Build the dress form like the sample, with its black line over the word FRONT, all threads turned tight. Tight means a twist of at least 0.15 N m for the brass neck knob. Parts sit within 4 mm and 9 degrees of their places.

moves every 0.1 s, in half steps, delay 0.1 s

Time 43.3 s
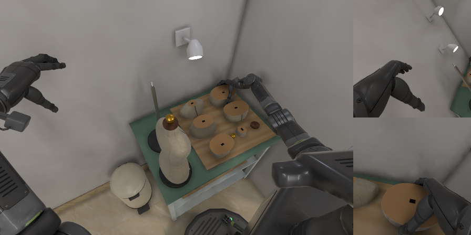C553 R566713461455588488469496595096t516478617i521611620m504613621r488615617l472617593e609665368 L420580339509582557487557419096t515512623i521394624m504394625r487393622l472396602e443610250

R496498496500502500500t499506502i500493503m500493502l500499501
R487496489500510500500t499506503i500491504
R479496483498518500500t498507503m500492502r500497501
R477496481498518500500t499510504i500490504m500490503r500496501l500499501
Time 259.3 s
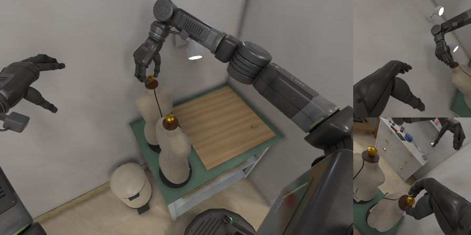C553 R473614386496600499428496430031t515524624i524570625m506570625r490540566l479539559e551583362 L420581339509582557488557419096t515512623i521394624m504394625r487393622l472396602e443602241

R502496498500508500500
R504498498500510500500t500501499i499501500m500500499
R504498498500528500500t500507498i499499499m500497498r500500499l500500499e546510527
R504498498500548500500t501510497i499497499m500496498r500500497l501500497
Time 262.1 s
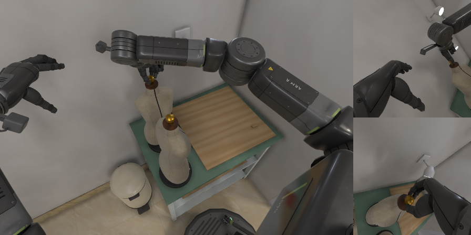C553 R473614385503600503535496594023t516528625i524567626m507564625r490543556l478542551e542575354 L420581339509582557488558419096t515512623i521394624m504394625r487393622l472396602e443602241

R506498502500402500500t500497500i500502500m500502500
R506498502500396502500t500497500i500503500m500503500e594504562
R504498500500394502500i500502500m500503500r500500501l501500501
R502498498500392500500i500500499r500499502l501498503
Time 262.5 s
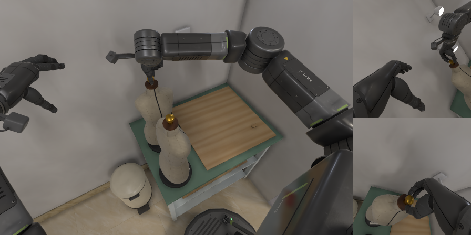C553 R473614385501600504474496597028t515525625i524570626m507567625r490543556l477542550e559574366 L420581339509582557488558419096t515512623i521394624m504394625r487393622l472396602e443602241

R502498500500394500500t500499500i500499500r500498506l501498505
R502498502498396500500m500501500r500499504l500499503
R502498502498400502500l501498503e533528514
R500496502498406502500r500500502l501499504
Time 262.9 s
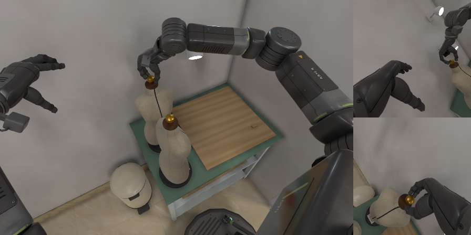C553 R473614385499600504414497551031t515524624i524570625m507569625r490541561l478540555e573580373 L420581339509582557488557419096t515512623i521394624m504394625r487393622l472396602e443602241

R500496500500408502500
R500496500500408502500r500500502
R500500500500410500500r500500502
R500500498500424500500r500500502l500500501
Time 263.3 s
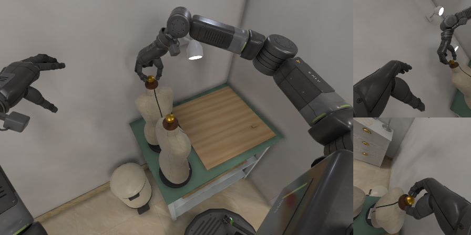C553 R473613386496600501401496487031t515524624i524570626m507570625r490541563l479539558e572586373 L420580339509582557488557419096t515512623i521394624m504394625r487393622l472396602e443602241

R500498496500440500500r500500502
R502498498500450500500
R502496498502452500500r500499501
R502498496502464500500r500499501
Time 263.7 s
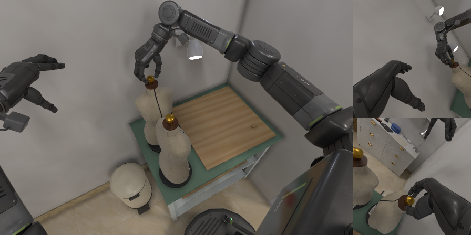C553 R473613386496600498418496443031t515524624i524570626m507570625r490541565l479539559e558585367 L420581339509582557488557419096t515512623i521394624m504394625r487393622l472396602e443602241

R502498496500482500500
hold
R506498498
hold
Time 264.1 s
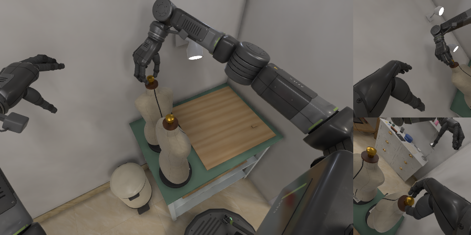C553 R472614386496600498428496430031t515524624i524570626m507570625r490540566l479539559e549582361 L420581339509582557488558419096t515512623i521394624m504394625r487393622l472396602e443602241

hold
R504498498502504500500t500505500i500495500m500495500
R504500498500506500500
R504500498500506500500t500501500i500499500m499500500
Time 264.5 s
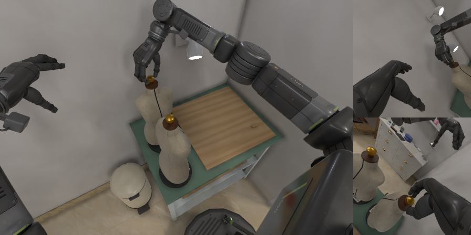C553 R472613386496600498428496431030t515524625i524569626m507569625r490540566l479539559e550582362 L420581339509582557488557419096t515512623i521394624m504394625r487393622l472396602e443602241

R504498498500510500500t500506499i499497499m500498499r500500499
R504498498500530500500t501511497i499495498m500496498r500500497l501501498e548512533
R506500498500548500500t501516496i499492498m500493498
R506498496500558502500t502516495i499492498m500494498r500500497l501501497
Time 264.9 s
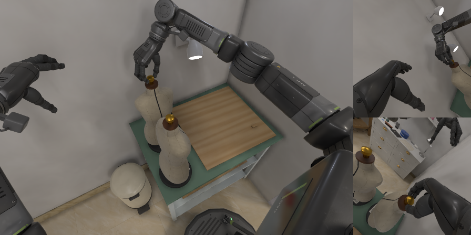C553 R472614386497600499420497439022t515528624i524566625m506565624r490540565l479539559e556584366 L420581339509582557488558419096t515512623i521394624m504394625r487393622l472396602e443602241

R504498498500568502500i499491498m500493498r500500497
R504498498500580502500l500500498
R504498496500588500500t502512497m499494498r500500497l500500498e553476515
R504498496500592500500t502511497i498492498l500500498
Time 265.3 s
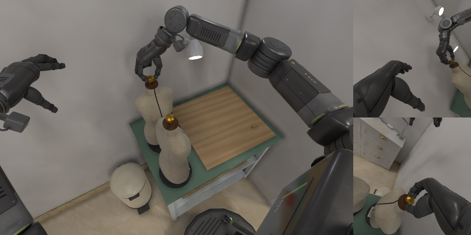C553 R473614386496600501402496483021t515530624i524566625m507565625r490540561l479540556e571586373 L420581339509582557488557419096t515512623i521394624m504394625r487393622l472396602e443602241

R502498496500592500500t502510497m499495498r500500497l500501498e508474499
R502498498500598500500i499493498r500501497l500501498e478490493
R502498498500604500500t501509498m500496499l500501498
R502498498500608500500l500501498
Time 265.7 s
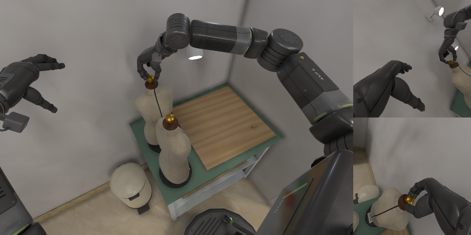C553 R473614386498600504412496548021t515530624i524566625m506565624r490540558l479540553e574581373 L420580339509582557488557419096t515512623i521394624m504394625r487393622l472396602e443602241

R502498498500608500500r499501499e426472463
R502498498500606500500e417470453
R504498498500606500500r500501499
R504498498500606500500t501509498i498494499m500498499r500502499
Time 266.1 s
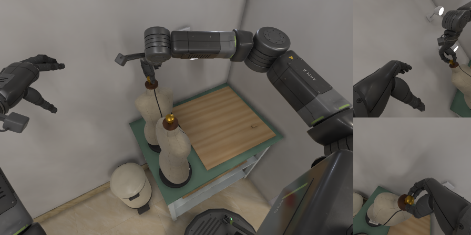C553 R473614385500600504470496595021t515529624i525566625m506564625r490541557l478541551e560576367 L420581339509582557488557419096t515512623i521394624m504394625r487393622l472396602e443602241

R504498498500600500500t501508498e403498424
R506498498502568500500i498495499
R506498498502530500500
Rt501507498
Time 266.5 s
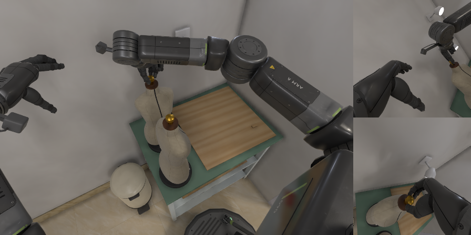C553 R473614385503600503535496594021t515529624i524566626m506565624r490543556l478541551e542575354 L419581339509582557488558419096t515512623i521394624m504394625r487393622l472396602e443602241

hold
Rt500506499i499496499m500499500
R506498500500496500500t500503500i500498500
R506498500500490500500t499500500i500501500m500501500
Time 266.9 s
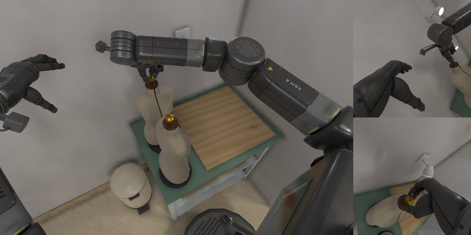C553 R473614385503600504538496592022t516528624i524566626m506564624r490543556l478541551e542575353 L420581339509582557488557419096t515512623i521394624m504394625r487393622l472396602e443602241

R506498500500462500500t499499500i500501500m500502500
R506498502498426500500t499498500i500502500m500503500
R506498502498402500500t500498500i500502500m500503500
R504498502500394500500t500497500i500503500e594504560
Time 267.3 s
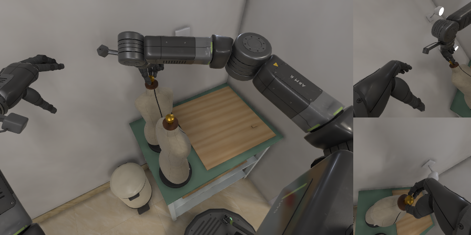C553 R473614385502600504512496599025t516527625i524568626m506566625r490543556l478541551e549575359 L420581339509582557488558419096t515512623i521394624m504394625r487393622l472396602e443602241

R502498500500392500500i500502500
R502496498500392502500m500501501r500498504l500499501
R502498498498394502500r500499503l501498505
R502498500498396502500m500501501r500498507l500499504e555526523
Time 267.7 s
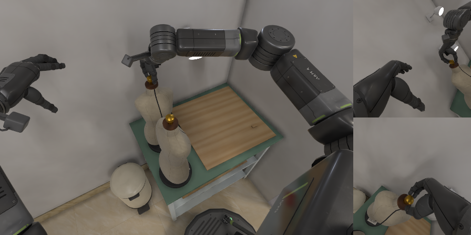C553 R473614386500600504440496580030t515524624i524570626m506568625r490543556l478541551e568577371 L420581339509582557488558419096t515512623i521394624m504394625r487393622l472396602e443602241

R500498500500400502500r500500504l500499503
R500496500500402502500r500500503l500500502
R500496500500406502500r500500502
R498496500500408502500m501501500r500500502l501500502
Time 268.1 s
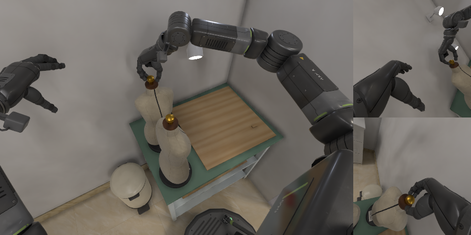C553 R473614386497600502402497520031t515524624i524570626m506569626r490541562l478540556e575583374 L420581339509582557488557419096t515512623i521394624m504394625r487393622l472396602e443602241

R498498498500410502500
R500498498500424502500r500500502l500500502
R502498498500442500500l500500502
R502498498502452500500r500499501
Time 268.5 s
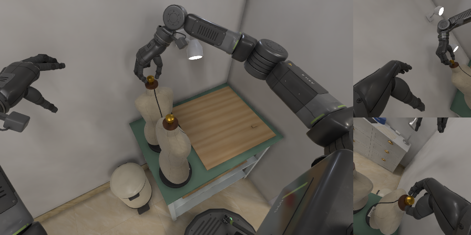C553 R473614386495600499409495460031t515524624i524570626m507570626r490541565l479540558e565587371 L420581339509582557488557419096t515512623i521394624m504394625r487393622l472396602e443602241

R502496498502454500500r500499501
R502496496502462500500
R502498496502478500500
hold
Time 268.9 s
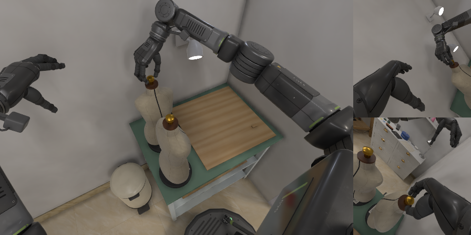C553 R473613386496600498426495432031t515524624i524570626m507570626r490540566l478539559e552583363 L420581339509582557488557419096t515512623i521394624m504394625r487393622l472396602e443602241

hold
hold
hold
R506500496500504500500t500502500i500497500m500497500
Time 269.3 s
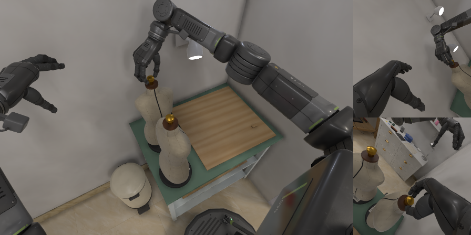C553 R472613386496600499428496430031t515524624i524570626m507570626r490540566l478540559e550582362 L420581339509582557488557419096t515512623i521394624m504394625r487393622l472396602e443602241

R504500496500506500500m500498500
R504500498500508500500t500507499i500495499m499496499r500500499
R504498498500510500500t499502500m500497500r499500500
R504498498500528500500t500504499i500496499m500497499r500500499
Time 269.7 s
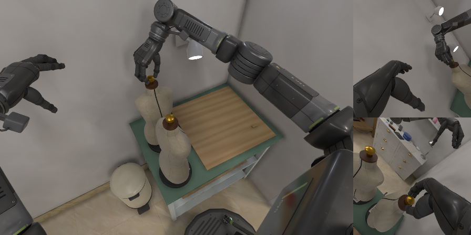C553 R472614386496600499426496433026t515526624i524567626m507568626r490540566l478540559e552584363 L420581339509582557488557419096t515512623i521394624m504394625r487393622l472396602e443602241

R504496498500548500500t501510497i499493498m500495498r500500498l501500498e568516538
R506498498500558500500t502518495i498491498m499492497r500500497
R506498498500568502500i498491498r500500497l501500497
R504496498500580502500i498490497m500492497r500500497
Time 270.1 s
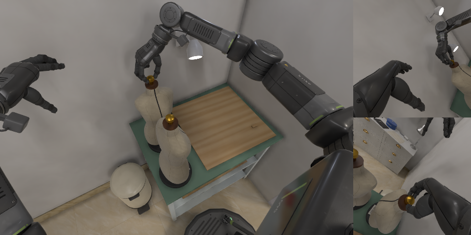C553 R473614386496600500410497457021t514529624i524566625m506565625r490540564l479540558e564586370 L420581339509582557488557419096t515512623i521394624m504394625r487393622l472396602e443602241

R504496498500588502500t503513496i499490497m500493497r500500497l500500498e549478517
R504498498500592500500t502511497i499492498m500494498r500500497l500500498
R504498498500594500500t502510497m500495498r500500497l500500498
R504498498500598500500t502509498r500501497l500501498
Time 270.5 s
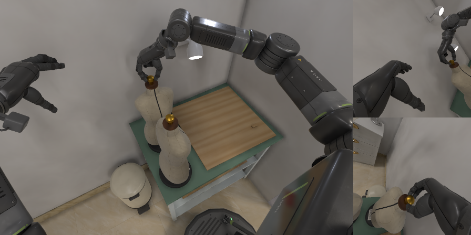C553 R473614386497600503401496516020t515530624i524566625m506565625r490540561l479540555e575583374 L420580339509582557488558419096t515512623i521394624m504394625r487393622l472396602e443602241

R504498498500604500500t502508498i499493498l500501498
R502498498500606500500t501507498m500496498r500501498l500501498
R502498498500606500500m500496499r500501498l500501498
R504498498500608500500t500506499i499494499m500498500
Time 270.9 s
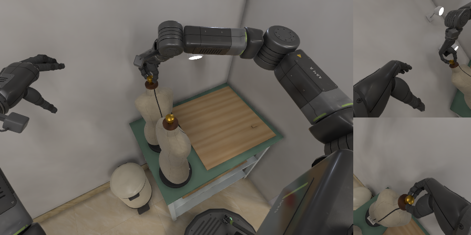C553 R473614386499600504436496577021t516529624i524566625m506565625r490541558l478541553e569577371 L420581339509582557488557419096t515512623i521394624m504394625r487393622l472396602e443602241

R504496498500608500500r500501499e405486442
R504496498500606500500r499502499
R504498498502600500500t501506499i499496499
R506498498502568500500t501505499i499497499m500499500r500501500
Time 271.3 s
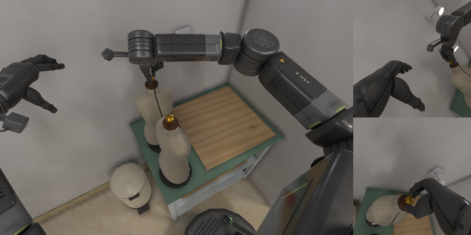C553 R473614385502600503507497600022t515528624i524565626m506564625r490542556l478541551e550575360 L420581339509582557488557419096t515512623i521394624m504394625r487393622l472396602e443602241

R506498498500530500500t501503499m500500499r500499502l501500501
Rr500499503l501499502
Rr500499503l501499503
Ri499497499l500500501
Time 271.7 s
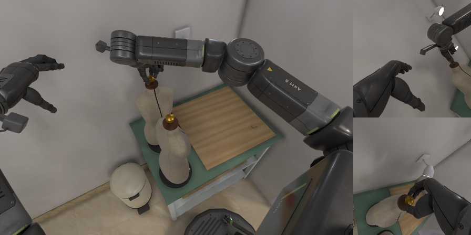C553 R473614385503600503538496592022t516527624i524565625m506565624r490542558l479541552e542576353 L420581339509582557488558419096t515512623i521394624m504394625r487393622l472396602e443602241

R504498498500496500500t500502500i500499500r500500499
R504498500500490500500t499500500i500501500l500500498
R504498500500462500500t499499500i500501500m500502500l500500499
R504498502500426500500t500498500i500502500m500503501e569490554
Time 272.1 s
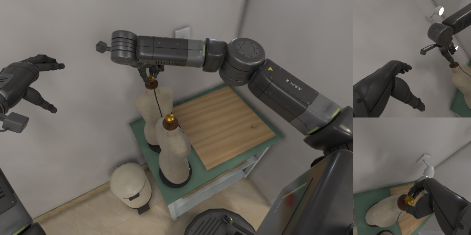C553 R473614385503600503535496594023t516527624i524566626m506564624r490542558l478541553e542576354 L420581339509582557488558419096t515512623i521394624m504394625r487393622l472396602e443602241

R506498502500402500500t500497500i500502500m500503501
R506498500500394500500i500502500m500503500
R504498500500392502500i500502500m500502500r500500501l501500501
R502498500498392502500m500502500r500498503l500500503e581520543
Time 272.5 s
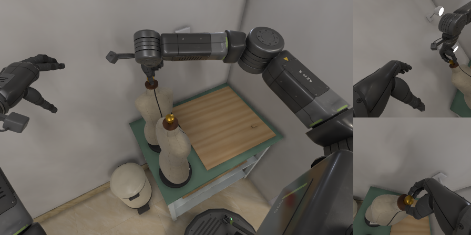C553 R473614386501600505475496597029t516524624i524569626m506568625r490542558l478541552e559575366 L420581339509582557488558419096t515512623i521394624m504394625r487393622l472396602e443602241

R502498500498394500500t499500500r500497504
R502496500500396502500i499500500r500498504l500500503
R502498500500398502500l501498503
R500498502500404502500r500500502l501498503
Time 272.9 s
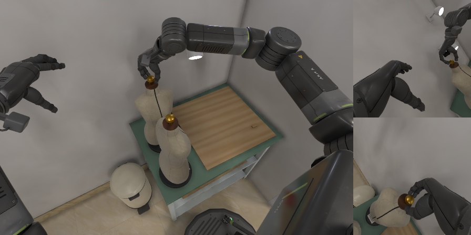C553 R473614386498600504415497552031t515524624i524570626m506569625r490539562l478541555e573580373 L420581339509582557488557419096t515512623i521394624m504394625r487393622l472396602e443602241

R500498500498406502500r500500502l501499503
R500498500500406502500
R500498498500408500500r500501501
R500498496500426500500r500501501
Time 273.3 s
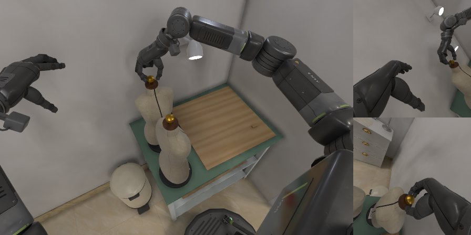C553 R473614386496600501401496487031t515524624i523570626m506569625r490539564l479539559e571587373 L420581339509582557488557419096t515512623i521394624m504394625r487393622l472396602e443602241

R500496496500442502500
R502496498502452500500
R502496500502452500500r500500501
R502498498502462500500
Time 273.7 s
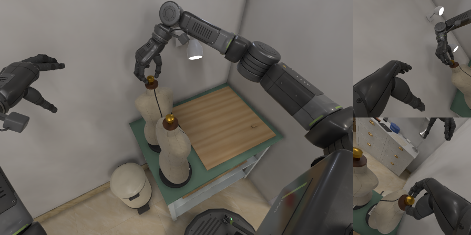C553 R473614386496600499417496444031t515524624i523570626m506570625r490540565l479539559e559586368 L420581339509582557488557419096t515512623i521394624m504394625r487393622l472396602e443602241

R502500496500480500500
hold
R506498498
hold
